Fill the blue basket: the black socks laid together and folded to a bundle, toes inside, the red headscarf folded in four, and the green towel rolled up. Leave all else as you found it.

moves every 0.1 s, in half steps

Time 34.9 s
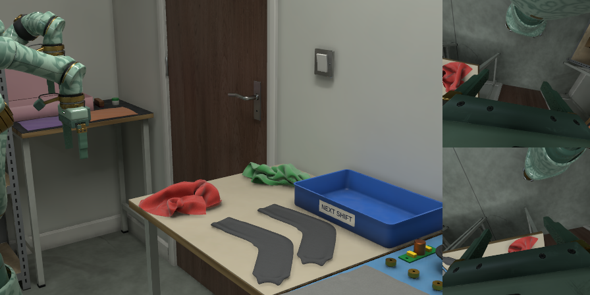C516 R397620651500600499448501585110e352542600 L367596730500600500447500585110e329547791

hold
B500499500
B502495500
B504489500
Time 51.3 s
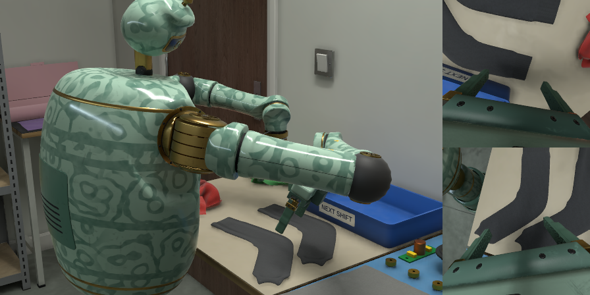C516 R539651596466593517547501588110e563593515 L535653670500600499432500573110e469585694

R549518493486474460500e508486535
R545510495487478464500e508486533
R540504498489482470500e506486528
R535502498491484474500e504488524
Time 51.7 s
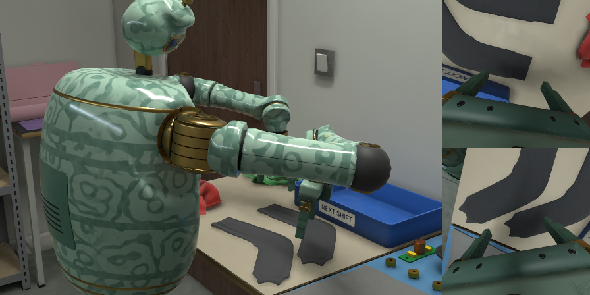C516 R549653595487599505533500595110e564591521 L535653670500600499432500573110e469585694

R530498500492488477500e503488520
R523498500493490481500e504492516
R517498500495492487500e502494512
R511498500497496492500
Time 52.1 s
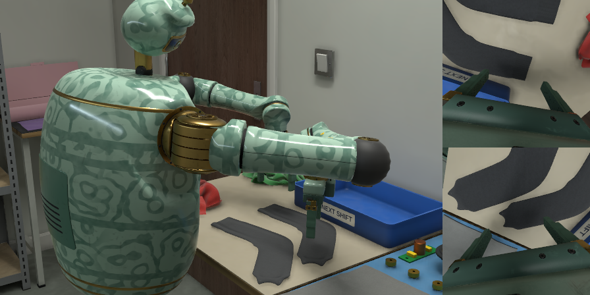C516 R554653595499600500526500597110e565589525 L535653670500600499432500573110e469585694

hold
hold
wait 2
E503501
E519504
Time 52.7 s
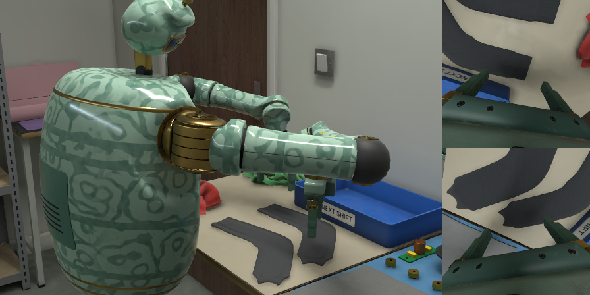C516 R554653595499600500526500597110e565588525 L535653670500600499432500573110e469585694

E549510
E584517
E615524
E633528
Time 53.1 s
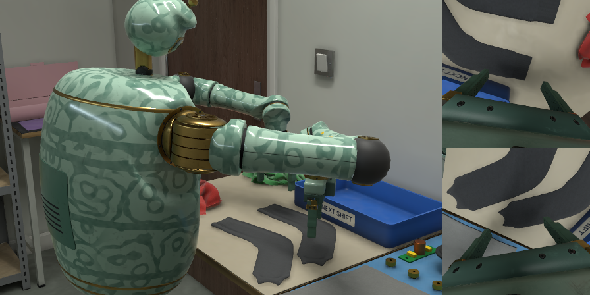C516 R554653595499600500526500597110e565588525 L535653670500600499432500573110e469585694

E636529
E623526
E596520
E560512
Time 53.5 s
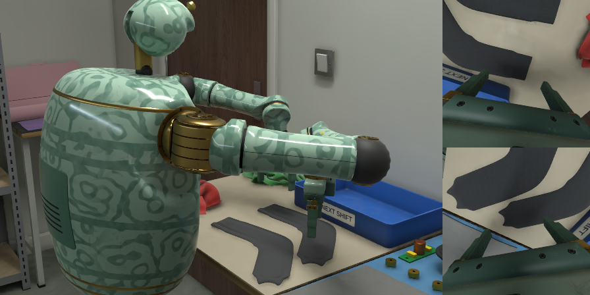C516 R554653595499600500526500597110e565588525 L535653670500600499432500573110e469585694

hold
hold
hold
hold
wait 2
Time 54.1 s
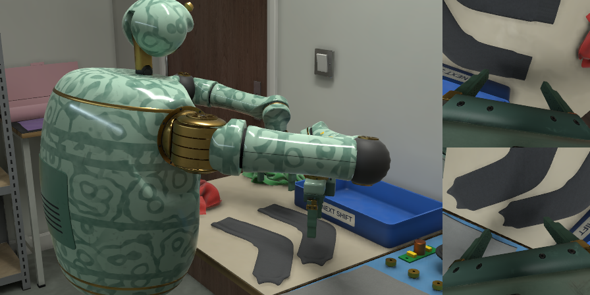C516 R554653595499600500526500597110e565588525 L535653670500600499432500573110e469585694

R500522496501498498460 L496522502502500501460
R501544491501498498460 L496544507502498501460
R503556488500498500460 L495556508500498500460
R503554488500498500466 L495554508501498498460
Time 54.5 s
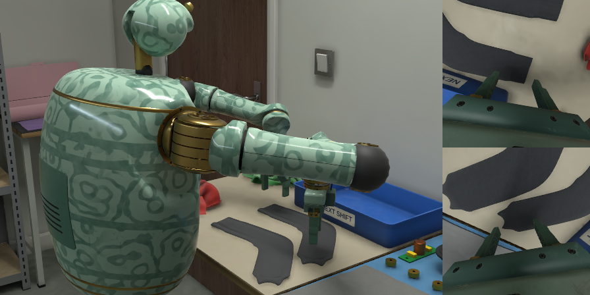C516 R554660594500600500525500597070e564592524 L535660671499600500432500573070e469589694

R502554489 L494554510501496498466
R501552491501498498500 L495552508
R500544493 L495542504
R499532497 L497532501
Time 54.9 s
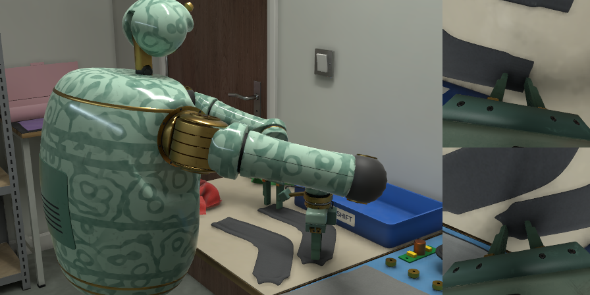C516 R555671592500600500523500597036e563597523 L534671673500600500430500572036e468595693

R500516500 L498516499
hold
hold
hold
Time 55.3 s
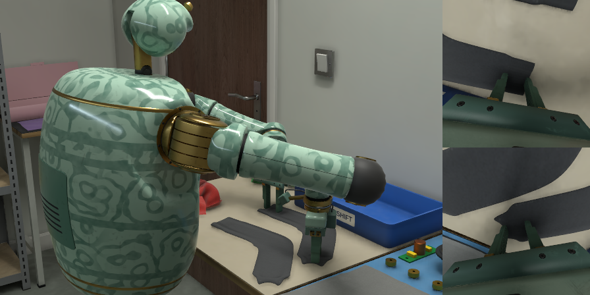C516 R555672592501600501523499597036e563598523 L534673673500600501430500572036e468596693

R499508502499498502496 L503502499500498500496
R501508506499498502490 L505504496500498500490
R500508507499498502490 L506504494
R500508507500498500490 L506504494500498500490
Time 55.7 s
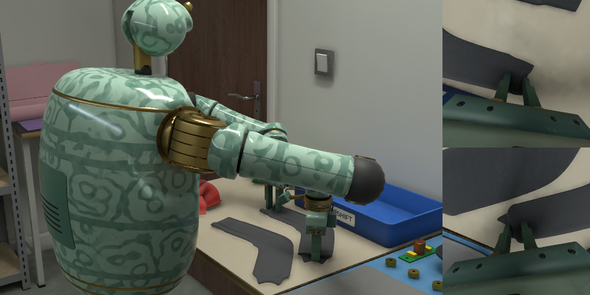C516 R555672593500600501522499598017e563598524 L534673672500600501430500571016e469596692

R502508508 L507504493
R502508508498498499492 L507504493500498500492
R502508508 L507504493
R500508507499498502495 L506506494500500500495
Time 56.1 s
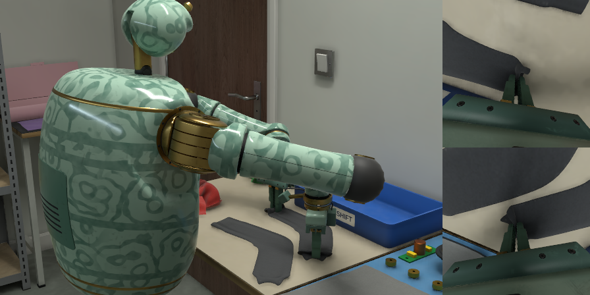C516 R556672595501600500521499598003e563598526 L536673671500600501429499570004e470596691

R502508508 L506506494
R502508508 L506506494499498502500
hold
L502506497
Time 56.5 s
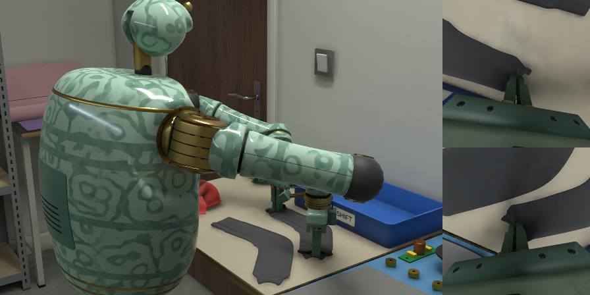C516 R556672596501600500520499598003e563598528 L537673670500600501428499569004e472596690

hold
hold
hold
hold
R500488500 L499484497
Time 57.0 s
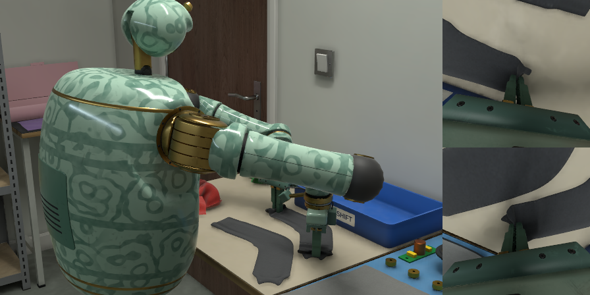C516 R556672596501600501520499598003e563598528 L537673670500600501428499569004e472596690

R497466498501498503500 L494462494
R489438491501498506500 L484434488
R478422479501498506500 L468420475
R468424465501498506500 L454424464e475464524
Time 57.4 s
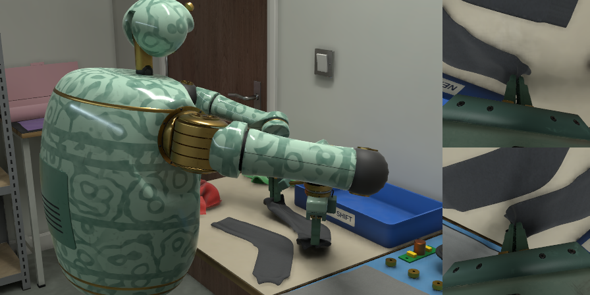C516 R554662594498600502520499598003e564593524 L534661667500600501428500570004e469589694

R459436457498498506500 L443438456500498500500
R451450450498498506500 L435454449
R443460444500498507500 L429464445
R440472438500498507500 L425476440
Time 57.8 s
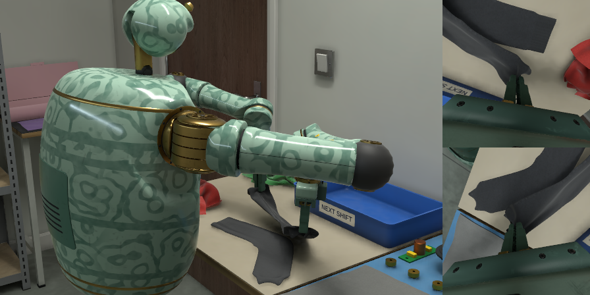C516 R544651585494600502518499598003e563587514 L521651657501600501428500569004e463584698

R439486440500498507500 L425488443
R445514455 L437516457
R453542473 L450542475
R462558485 L460558484
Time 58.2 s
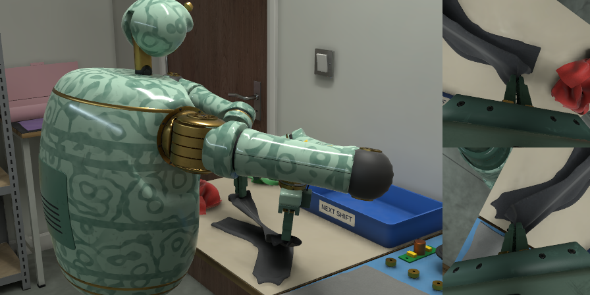C516 R533653575491600502518499598003e561589507 L508654648500600501427500569004e460587700

R467562488 L467562488
R472564489 L472564489
R478564490 L477564492
R484552495 L484552495
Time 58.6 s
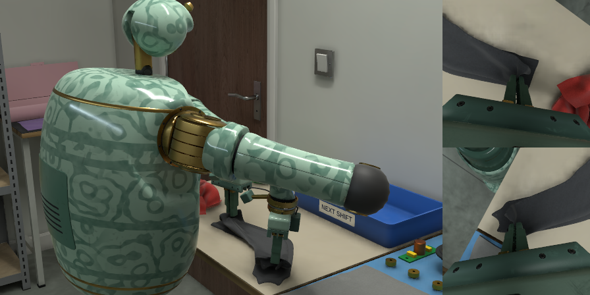C516 R527666573491600502517500598003e560597507 L502667646500600501428499569004e458594700

R491534496500500500510 L492534497500498500510
R495516492500500500509 L492516502500500500508
R496504488500500500521 L488504507500500500510
R497498486 L489498510e483504508
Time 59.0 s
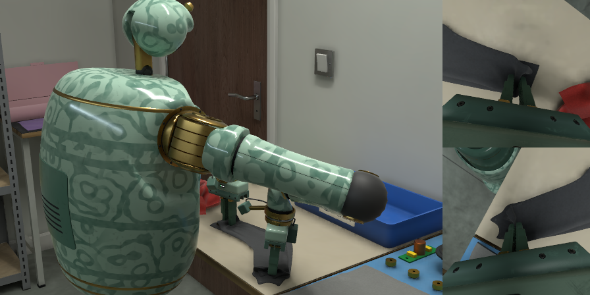C516 R526671572490600502518500598003e559599507 L501672646500600501427499569016e457597700

R497498486500500500533 L489496510500500500519
R498498485 L489498510
R498498485 L489498510
R497498491
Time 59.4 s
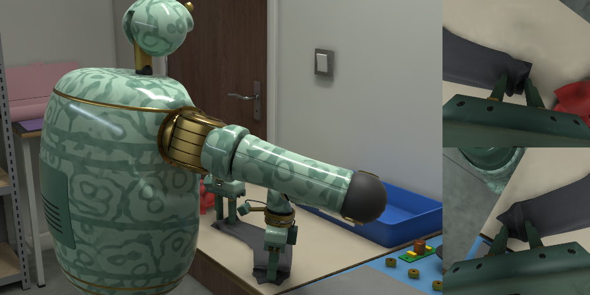C516 R525671569490600502518500598036e558599504 L498671648500600501427499569035e454597701

hold
hold
hold
R500490500499500497508 L500488500500500500506
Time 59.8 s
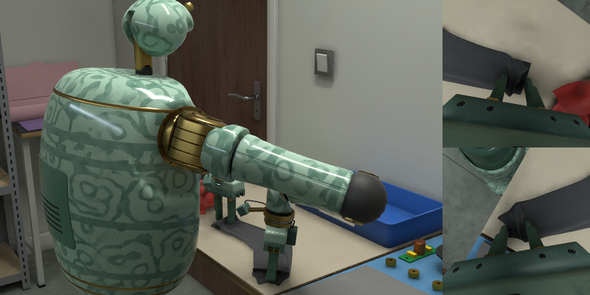C516 R525670568490600502518500598040e558599503 L498671649500600501427499569039e454597701

R499482502499500497524 L499482497500500500518
R498492503 L500492496
R498510503499500497500 L503508492
R498522503 L503518495
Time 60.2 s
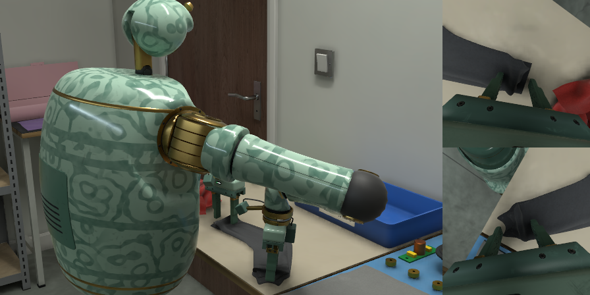C516 R525670569493600502518500598060e559598505 L499671648500600501427499569053e454596701

R499522502 L501520498
L498514499
R498506499501500498493 L499506497500500500495
R500506504 L503502495
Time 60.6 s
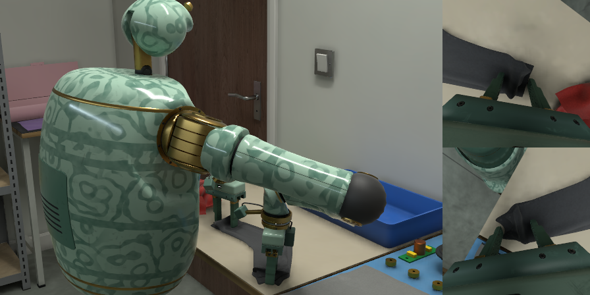C516 R525672569494600503517498598053e558600505 L499673647500600501427500569048e455598700

R501506510497500501490 L507504493500498500487
R501506513497498501490 L510504492
R503506514499498502490 L510504492500498500487
R503506514499498502490 L510504492
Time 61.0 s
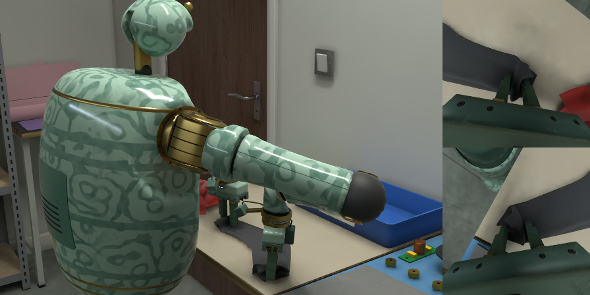C516 R525672572493600502517499599032e559600508 L501673646500600500426500568024e457599699

R503506514499498502490 L508504491500498500490
R503508514497498501490 L508504491500498500490
R502508515497500501490 L508504491502498501493
R503508514500500500490 L511506490502498501493
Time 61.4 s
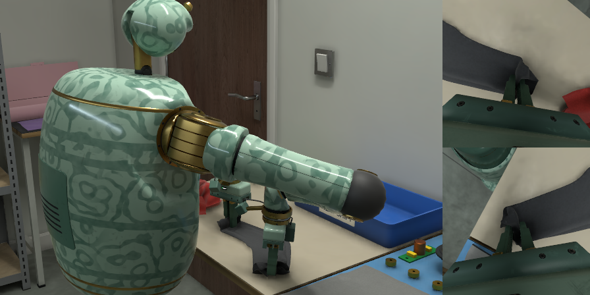C516 R526672575494600502516499599012e560601511 L503673644500600501426500567006e459599698

R501508513500498500492 L510506492
R502508508499498502494 L506506494
hold
hold
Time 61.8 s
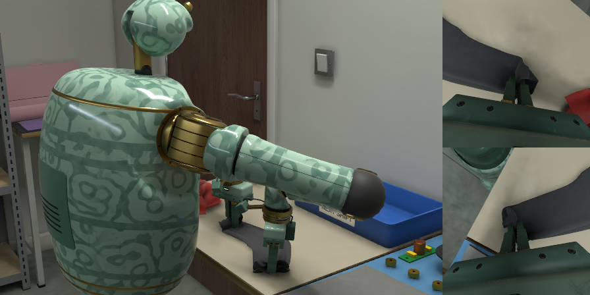C516 R526672576493600501515500599006e560601513 L504673643500600501425499566006e461599697

hold
R501492506498500499500
R501474510497500498490 L500504500497500498500
R502454523497500498500 L500502500489500488500
R501440536497500498500 L500500500479500477500
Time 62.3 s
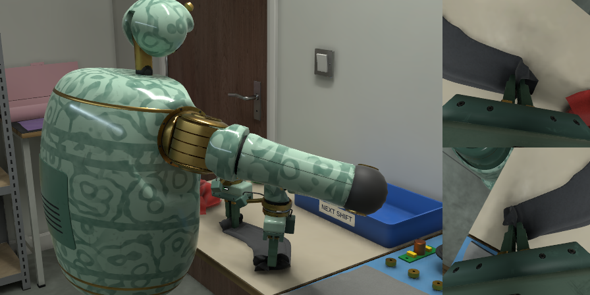C516 R526667579494600500515501599005e562599516 L504673643503600498425504566006e458600698

R499442549495500497500 L499500502473500471500
R500452559495500497500 L499498502472500470500
R500468567494500498500 L500496500470500469500
R501482572494498498500 L500496500470500469500
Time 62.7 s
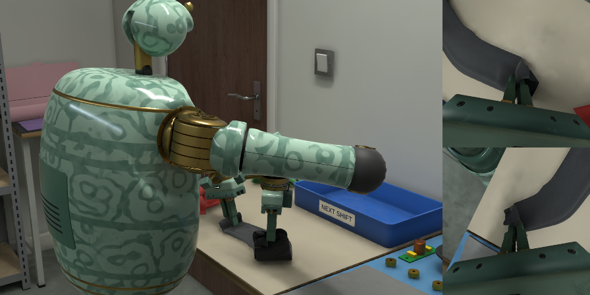C516 R527657590496600496515504599005e564594531 L504672643523595479429531563006e441604704

R500502574495498497500 L500496500470500469500
R501518569498500496500 L500496500472500470500
R501534558498500496500 L500498500481500481500
R502540542 L500498500493500493490
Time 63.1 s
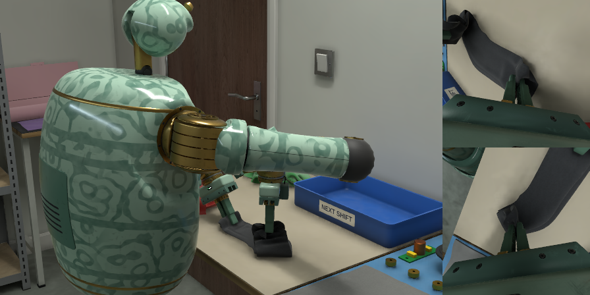C516 R527660605499600493515507599005e562595547 L504672643540584463437555555006e426607705

R501540524498500499500e488528526
R500532512498500499515e491524513
R500518504 L498498499
hold
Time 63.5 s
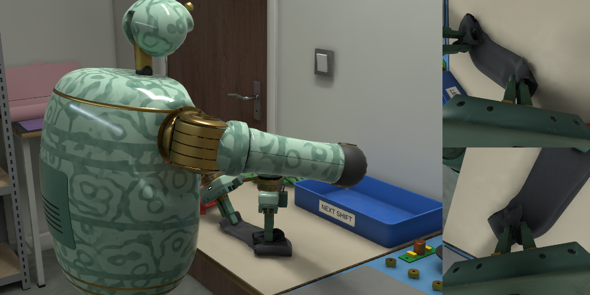C516 R528667608499600491515509599020e560599551 L504672643540584462437555555005e426607705

hold
R499500502
R500498522
R502496542
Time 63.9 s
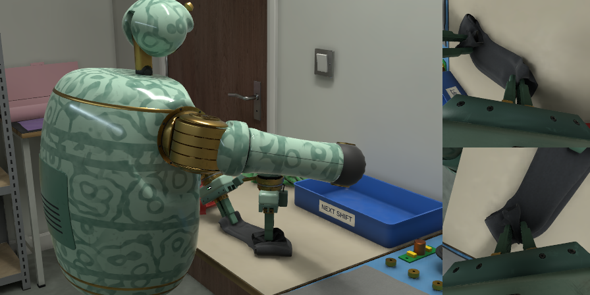C516 R528667611499600491515509599020e560599552 L504672643540584463437555555005e426607705

R503494552
R503486547503496499500
R507456523507478500500
R509424489514456500505
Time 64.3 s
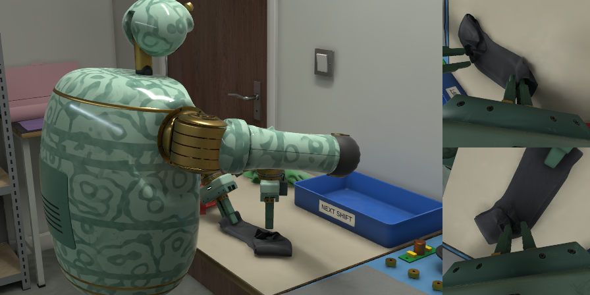C516 R529660618500600494505506600022e558596558 L504672643540583462437555555005e426607705

R517422451519444500500
R522440424519442500507
R524462406517442499500e524474373
R525476402516444501505
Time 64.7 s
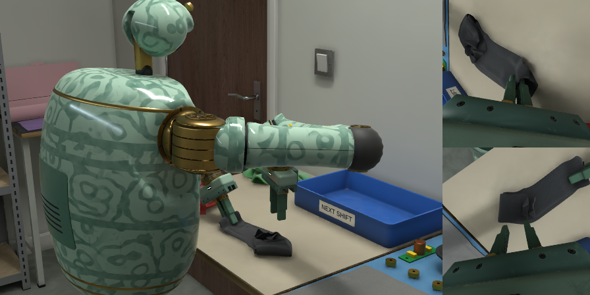C516 R533649603500600508464493593037e565586538 L504672643540583462437555555005e426607705

R522486407514448500500
R520494418512454500503
R514500433509464501500
R510502452507474500500
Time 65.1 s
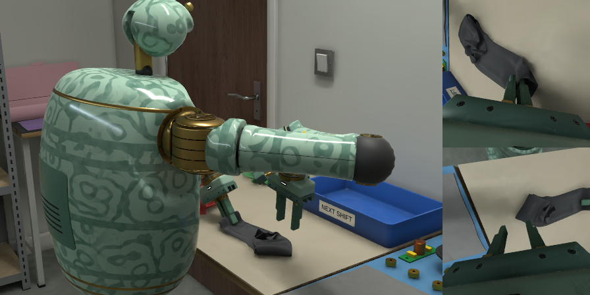C516 R537648587496599516438485577040e563584514 L504672643540584462437555555005e426607705

R506500473504486500500
hold
hold
hold
